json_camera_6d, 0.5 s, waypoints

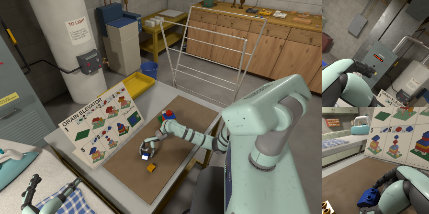R -81 259 1003, -20 97 -12, -96 -17 21, 27, tips 13 12 104, 13 66 106, 5 37 62. L -234 166 414, 7 -57 82, 100 2 -8, 81, tips 13 10 103, 18 -89 104, 3 -89 105. Base. Camera 893, -1 -74 -68
{"right": {"position": [-0.081, 0.259, 1.003], "rotation": [-0.181, -0.156, -0.971, -0.963, -0.175, 0.207], "gripper": 0.027, "thumb": [0.013, 0.012, 0.104], "index": [0.013, 0.066, 0.106], "middle": [0.005, 0.037, 0.062]}, "left": {"position": [-0.234, 0.166, 0.414], "rotation": [-0.033, -0.819, -0.572, 0.997, 0.015, -0.080], "gripper": 0.081, "thumb": [0.013, 0.010, 0.103], "index": [0.018, -0.089, 0.104], "middle": [0.003, -0.089, 0.105]}, "base": [0.000, 0.000, 0.000]}

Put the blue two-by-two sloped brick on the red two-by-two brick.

{"right": {"position": [-0.081, 0.262, 1.002], "rotation": [-0.181, -0.156, -0.971, -0.962, -0.175, 0.207], "gripper": 0.003, "thumb": [0.013, 0.021, 0.104], "index": [0.013, 0.055, 0.106], "middle": [0.005, 0.037, 0.062]}, "left": {"position": [-0.234, 0.165, 0.414], "rotation": [-0.034, -0.820, -0.571, 0.997, 0.015, -0.080], "gripper": 0.081, "thumb": [0.013, 0.010, 0.103], "index": [0.018, -0.089, 0.104], "middle": [0.003, -0.089, 0.105]}, "base": [0.000, 0.000, 0.000]}
